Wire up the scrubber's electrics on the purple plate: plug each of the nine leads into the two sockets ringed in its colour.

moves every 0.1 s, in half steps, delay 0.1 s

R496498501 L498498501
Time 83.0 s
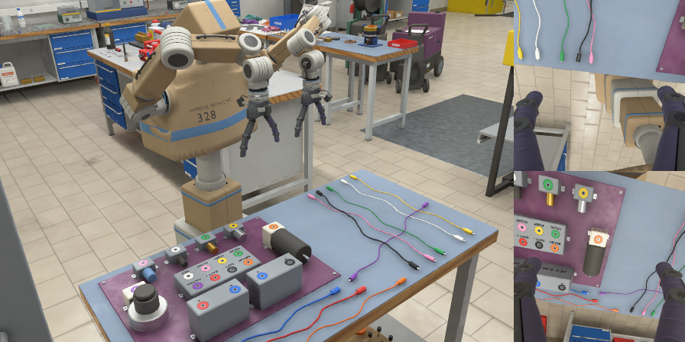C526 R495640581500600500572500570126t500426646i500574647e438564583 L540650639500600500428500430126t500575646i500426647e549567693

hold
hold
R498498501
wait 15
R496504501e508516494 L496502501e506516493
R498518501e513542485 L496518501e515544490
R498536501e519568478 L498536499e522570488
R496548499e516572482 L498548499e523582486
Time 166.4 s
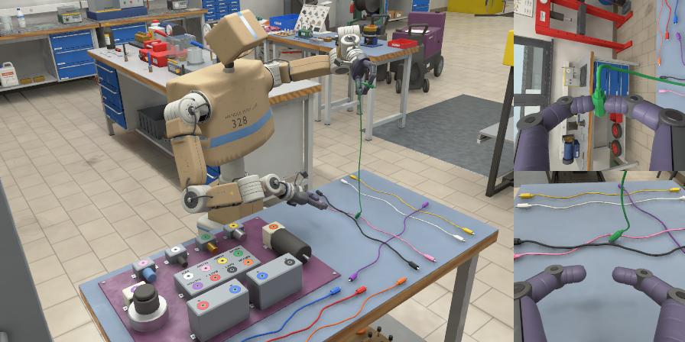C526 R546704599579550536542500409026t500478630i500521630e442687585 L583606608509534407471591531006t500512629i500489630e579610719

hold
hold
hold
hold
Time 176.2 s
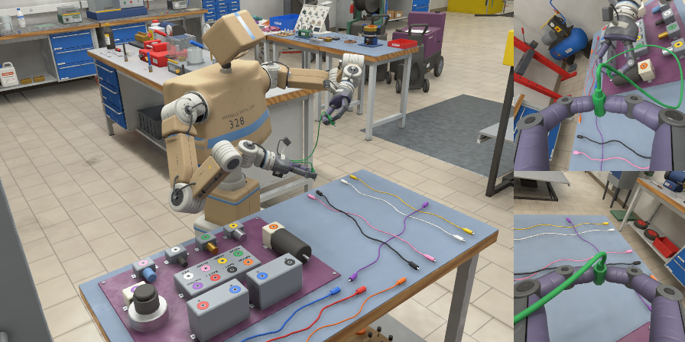C526 R536668581593537505514478404007t500488630i500512631e433679570 L553637615457542420443556560006t500512629i500489630e575631719

B479452518
B477447520
B475444521
B474443521
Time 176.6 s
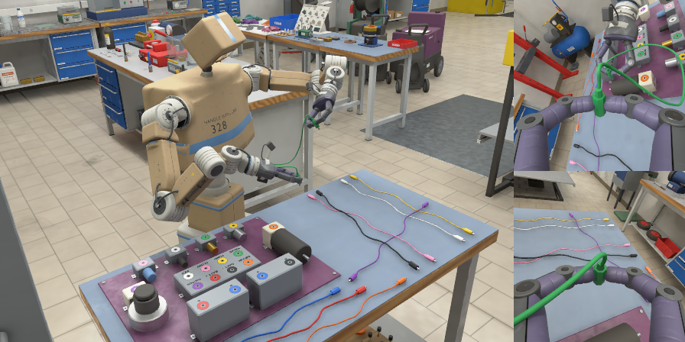C526 R523668574592537510519478404007t500488630i500512631e421679558 L538637608461542418441556557006t500512629i500489630e556631713

B474443521
B475444521
B477448520
B480454517
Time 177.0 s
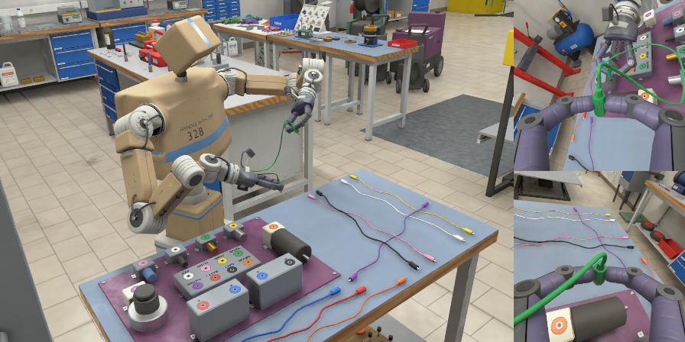C526 R508668564592537516525478406007t500488630i500512631e407679543 L520637600466542416437556554006t500512629i500489630e532631706

B482460514
B486468512
B490477509
B494487505
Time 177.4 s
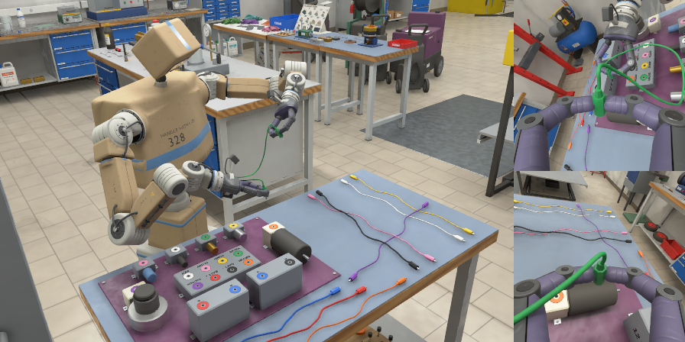C526 R497668556591537520529478407007t500488630i500512631e397679531 L508637592470542415435556551006t500512629i500489630e516631699

hold
hold
hold
hold
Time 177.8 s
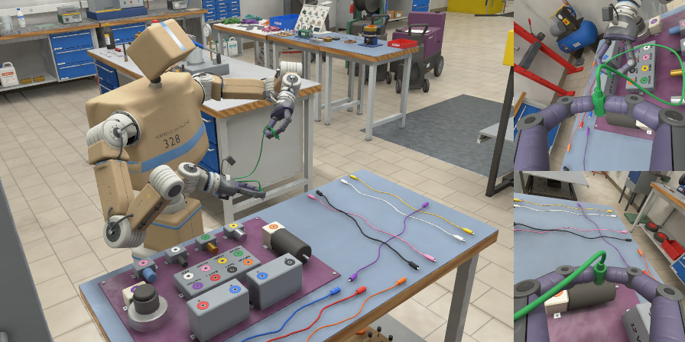C526 R496668555591537520530478407007t500488630i500512631e396679529 L506637591471542414434556550006t500512629i500489630e512631698

hold
hold
hold
hold
